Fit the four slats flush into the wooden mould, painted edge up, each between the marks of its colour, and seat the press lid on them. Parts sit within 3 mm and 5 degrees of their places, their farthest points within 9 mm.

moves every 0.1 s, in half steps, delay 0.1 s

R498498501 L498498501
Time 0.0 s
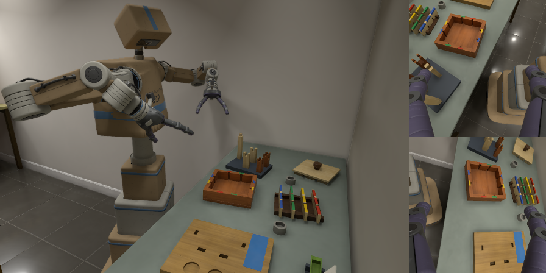C519 R473572453550567554586468460126t500426646i500574647e383536419 L510579568501566425400498498126t500575646i500426647e488549668

B500500498
B502500491
R497496502 B503501482
B505501473
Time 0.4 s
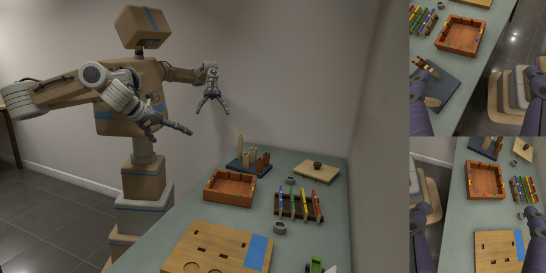C519 R471572452552567553585468458126t500426646i500574647e380536420 L511579566498566425400498500126t500575646i500426647e492549666

B507501465
B508501457
B509502448
B511502441
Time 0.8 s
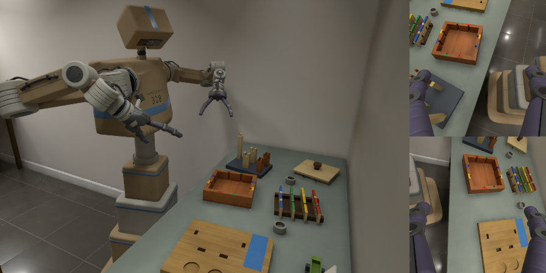C519 R464572448557567547580468450126t500426646i500574647e372536424 L515579557491566425401498511126t500575646i500426647e503549660

B512502435
B513502430
B514502425
B515502421
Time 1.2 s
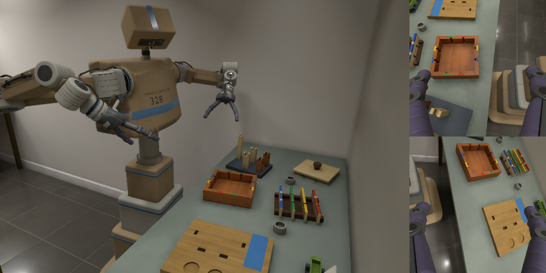C519 R449572442565567535569468435126t500426646i500574647e354536437 L520579539476566428405498530126t500575646i500426647e528549643

B515502418
B515502417
B516503415
B516503417
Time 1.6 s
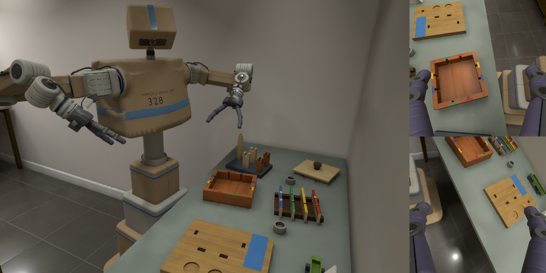C519 R428572439572567518551468420126t500426646i500574647e335536457 L521579516460566436415498552126t500575646i500426647e553549616

B515502418
B515502419
B514502424
B513502427
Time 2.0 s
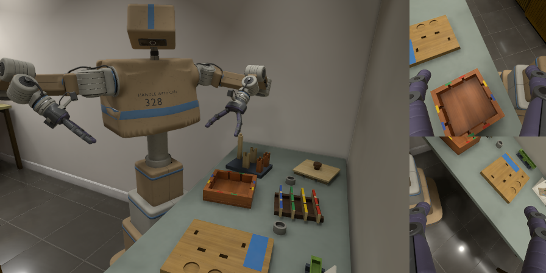C519 R406572442574567499528468410126t500426646i500574647e320536487 L516579492444566449431498573126t500575646i500426647e575549575

B512502432
B512502438
B510502445
B509501453
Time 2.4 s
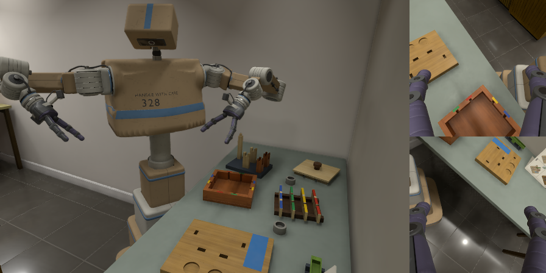C519 R392572448572567485511468406126t500426646i500574647e315536507 L509579476436566460446498584126t500575646i500426647e582549547

B507501461
B506501470
B504501479
B502500487
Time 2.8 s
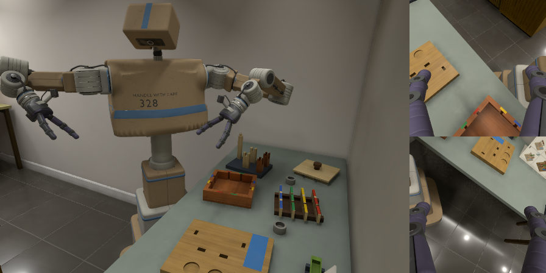C519 R385572451571567478502468405126t500426646i500574647e314536518 L504579468432566467454498589126t500575646i500426647e584549532

hold
hold
hold
hold
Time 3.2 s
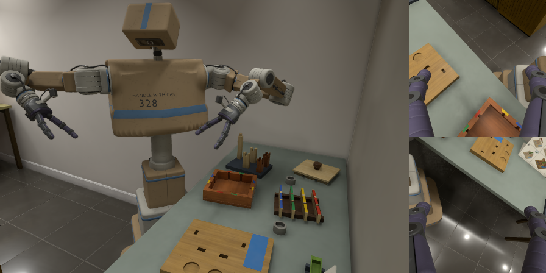C519 R384572452571567478501468405126t500426646i500574647e314536519 L503579468432566467455498589126t500575646i500426647e584549530

hold
E510499
E530497
E559494
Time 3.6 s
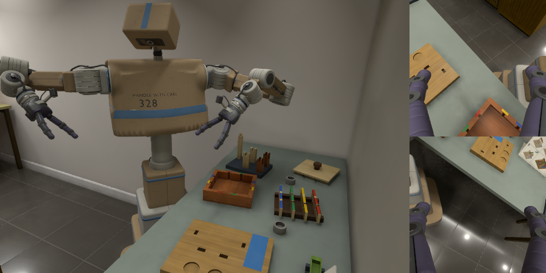C519 R384572452571567478501468405126t500426646i500574647e314536519 L504579468432566467455498589126t500575646i500426647e584549530

E590491
E618489
E641486
E658485
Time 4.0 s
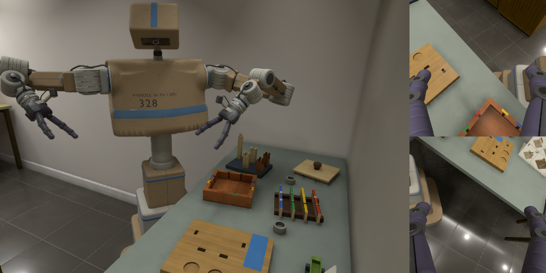C519 R384572452571567478501468405126t500426646i500574647e314536519 L504579468432566467455498589126t500575646i500426647e584549530

E666484
E667484
E660484
E644486
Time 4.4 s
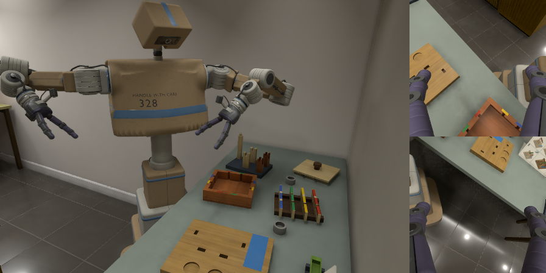C519 R384572452571567478501468405126t500426646i500574647e314536519 L504579468432566467455498589126t500575646i500426647e584549530

E621488
E592491
E560494
hold
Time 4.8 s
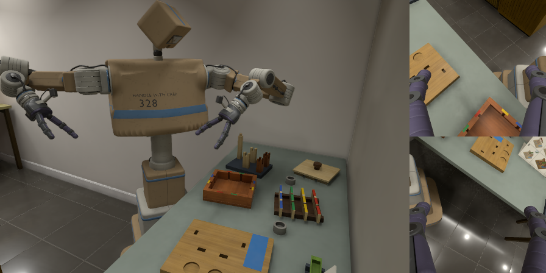C519 R384572452571567478501468405126t500426646i500574647e314536519 L504579468432566467455498589126t500575646i500426647e584549530

hold
hold
hold
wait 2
L504500503t500499500i500501500
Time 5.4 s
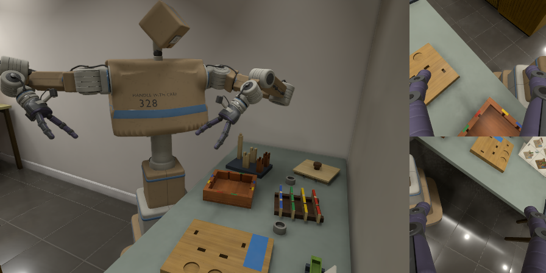C519 R384572452571567478501468405126t500426646i500574647e314536519 L504579468432566467455498589126t500575646i500426647e584549530

L523508503502494498500t500488500i500512500
L543518503502486498500t500488500i500512500
L567530504504480498500t500490500i500511500
L585540506503476496500t500493500i500511500
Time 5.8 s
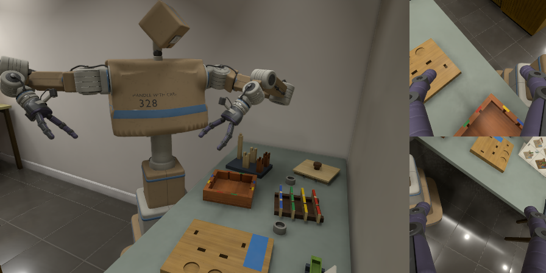C519 R384572452571567478501468405126t500426646i500574647e314536519 L508581468434567465451498587112t500564646i500436647e585549534

L593544505505472495500t500494500i500511500
L595546504505472493500t500495500i500511500
L593544505505472493500t500494500i500511500
L591544505505472493500t500493500i500511500
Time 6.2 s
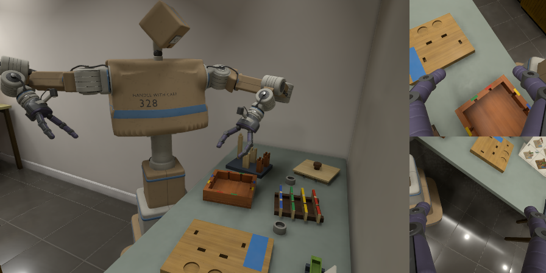C519 R384572452571567478501468405126t500426646i500574647e314536519 L527590468444570455435497576091t500556647i500449647e588549548

L591542503505472495500t500492500i500511500
L593544503505472495500t500492500i500512500
L593544503505472493500t500492500i500512500
L591544503505472493500t500492500i500512500
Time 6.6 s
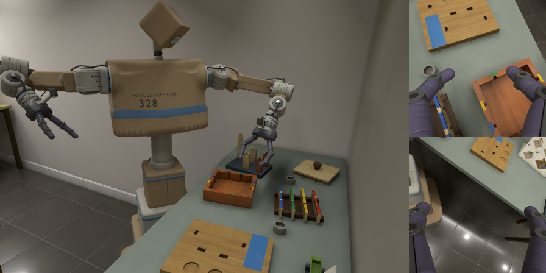C519 R384572452571567478501468405126t500426646i500574647e314536519 L550602468458574448420496559065t500546647i500464647e589548559

L593544505503472494500t500493500i500512500
L591544503503472494500t500489500i500506500
L593544503505472493500t500488500i500505500
L587544501505472493500t500487500
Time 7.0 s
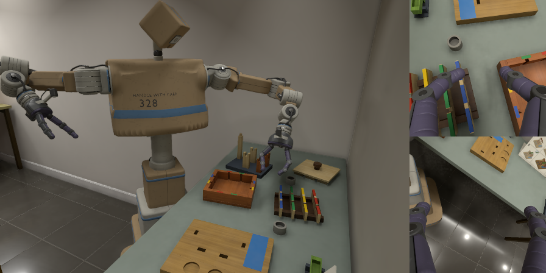C519 R384572452571567478501468405126t500426646i500574647e314536519 L571612468472578443409498541042t500534647i500476647e589549562

L575554503503476496500t500496499i500507498
L563566502503480496500t500490496i500517494
L536558502501488496500t500497500i500499500e497516488
L514544500500494498500
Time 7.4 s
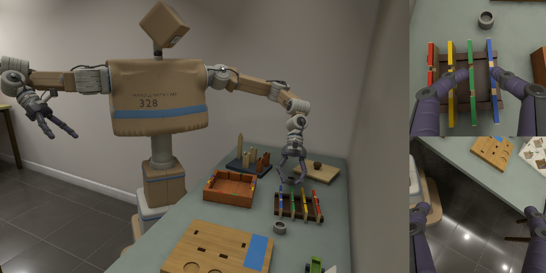C519 R384572452570567478501468405126t500426646i500574647e314536519 L585623468483580442404499528024t500524645i500484645e588552561

L502522502
hold
L498498502
hold
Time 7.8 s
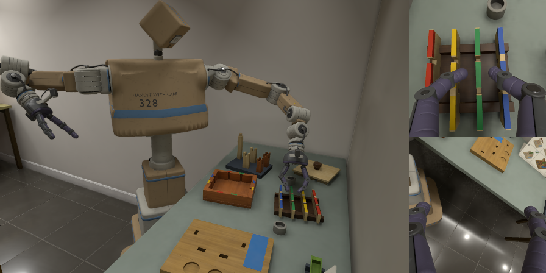C519 R384572452570567478501468405126t500426646i500574647e314536519 L587629468485580442403500525028t500523646i500478646e588554560

hold
hold
L498494500
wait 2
L498496502
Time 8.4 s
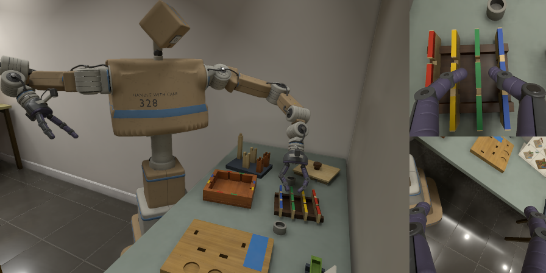C519 R384572452570567478501468405126t500426646i500574647e314536519 L587629468485580442403500525028t500523646i500478647e588554560

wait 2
L498514500t500494500i500505500
L498530498502500500500
L498536498t500494500i500505500
L500532500t500494500i500505500
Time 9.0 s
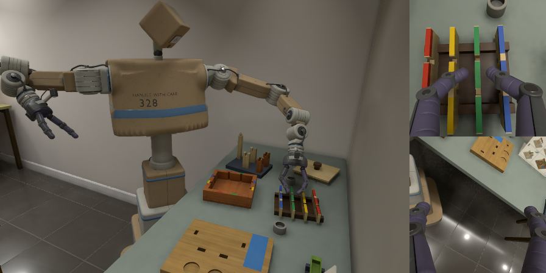C519 R384572452570567478501468405126t500426646i500574647e314536519 L587632468485580442403500525021t500518646i500481647e587555559

L498526502t500494500i500505500
L498520502t500494500i500505500
L498512502t500494500i500505500
L500504500t500494500i500505500
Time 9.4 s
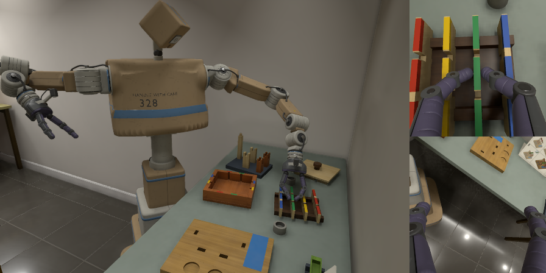C519 R384572452570567478501468405126t500426646i500574647e314536519 L587639468485581443403500525008t500511646i500487647e586558557

Lt500494497i500509496
L500494502t500484491i500525487
L500486502t500475483i500537475
L500476502t500473482i500539472
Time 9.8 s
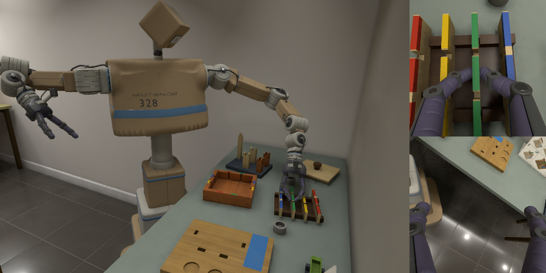C519 R384572452570567478501468405126t500426646i500574647e314536519 L587639468485581443403500525002t500508646i500489646e586558557

L498474500t500473483i500540473
L498480502
L500486502t500474484
L500492502
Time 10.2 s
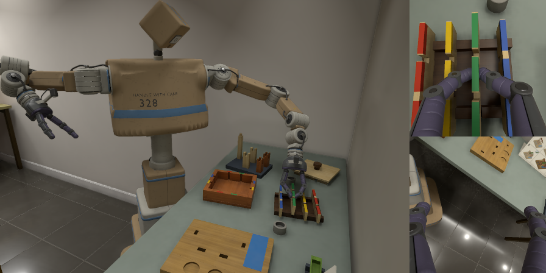C519 R384572452570567478501468405126t500426646i500574647e314536519 L587635468485581443403500525001t500507645i500489646e587557558

hold
hold
L498474502
L495452505
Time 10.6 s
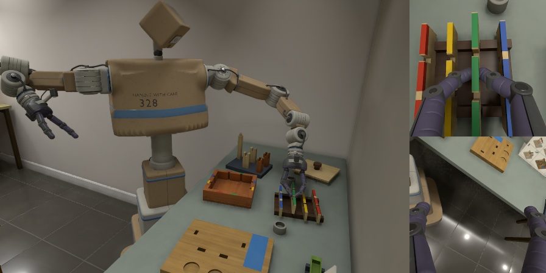C519 R384572452570567478501468405126t500426646i500574647e314536519 L587634468485581443403500525001t500507645i500489646e587556558

L471442514500500498500
L447448525
L424464538500502498500
L415482543498502498500
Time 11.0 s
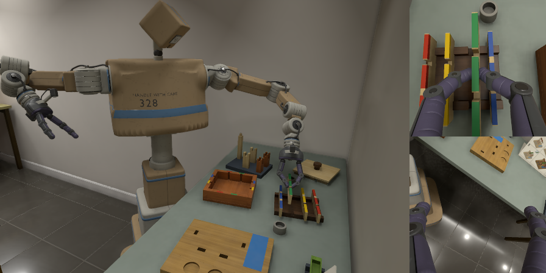C519 R384572452570567478501468405126t500426646i500574647e314536519 L579623471486581443403501525001t500507645i500489646e588550565

L407492544498502498500
L407496544500502498500
L407500546500502498500
L407502546
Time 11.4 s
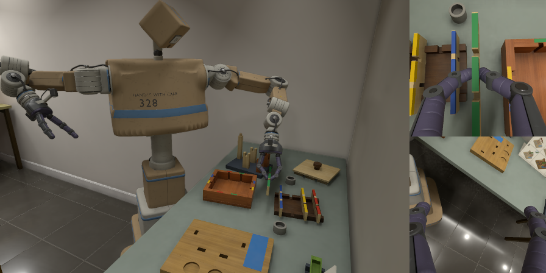C519 R384572452570567478501468405126t500426646i500574647e314536519 L560622480487581442404504526001t500507645i500489646e588548570

L409502545500502498500
L413504543
L428510535
L453518524
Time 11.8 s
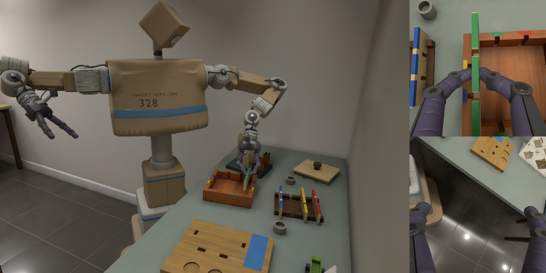C519 R384572452570567478501468405126t500426646i500574647e314536519 L543623489488581442404505527001t500507645i500489646e587551570

L475518513500502500500
L493510505
L498504502
L500502502
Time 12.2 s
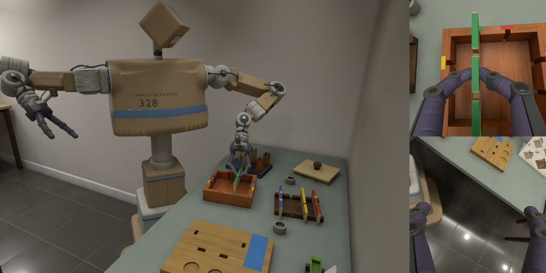C519 R384572452570567478501468405126t500426646i500574647e314536519 L536627492488581442404505527001t500507645i500489646e586555570

hold
hold
hold
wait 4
L500500500500498498500
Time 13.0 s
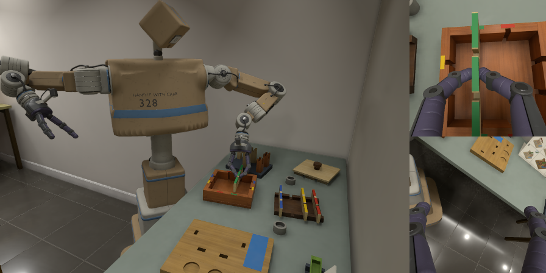C519 R384572452570567478501468405126t500426646i500574647e314536519 L536627492488581442404505527001t500507645i500489646e586555570

L500504500
L498508500
L500510502
L500508504i500540472
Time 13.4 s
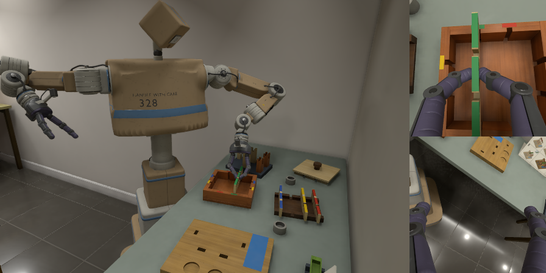C519 R384572452570567478501468405126t500426646i500574647e314536519 L536629491489581442404506527001t500507645i500489646e586557570

L501502508
L501502508
L501504506
L500506502
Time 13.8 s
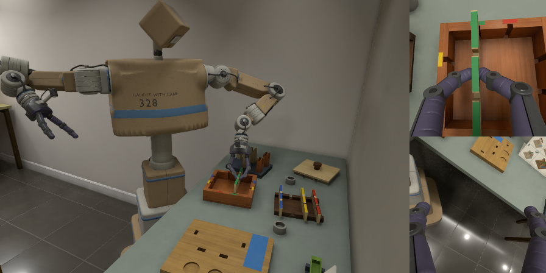C519 R384572452571567478501468405126t500426646i500574647e314536519 L537630492489581442404506527001t500507645i500489646e586557571

L500506498
L500508498
L500510500e501502496
L500510502
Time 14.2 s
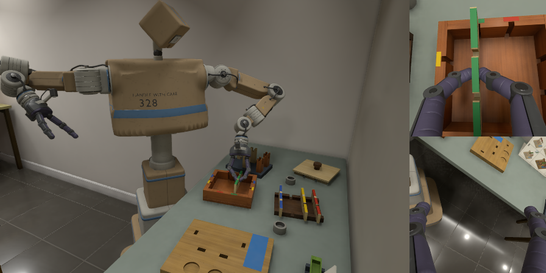C519 R384572452571567478501468405126t500426646i500574647e314536519 L536632492489581442404506527001t500507645i500489646e585558571

L500510502
L500512502
L500512500
L500514502
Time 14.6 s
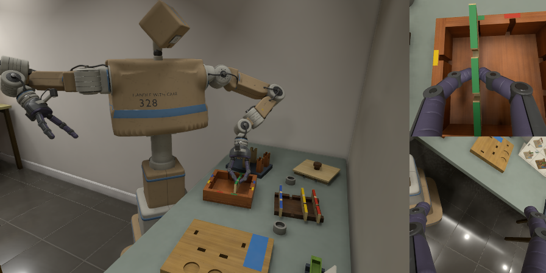C519 R384572452571567478501468405126t500426646i500574647e314536519 L536634492489580441404506526001t500507645i500489646e585558571

L500498500500500500500
Li500539474
hold
hold
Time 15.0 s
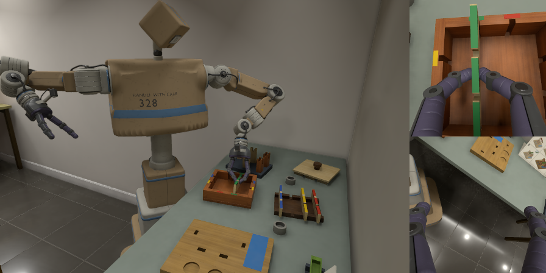C519 R384572452571567478501468405126t500426646i500574647e314536519 L536634492488580441404506526001t500507645i500489646e585559571

hold
hold
L500484502502500500500
L500470502
L500466502
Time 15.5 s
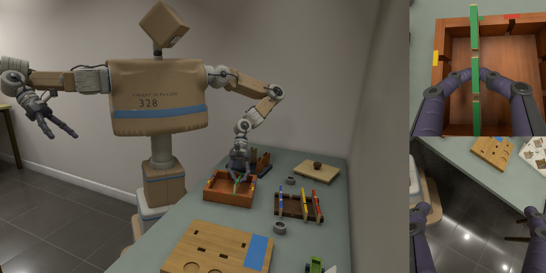C519 R384572452571567478501468405126t500426646i500574647e314536519 L536633492488580442404505527001t500507645i500489646e585558570

L500472502502502502500
L500484504
hold
hold
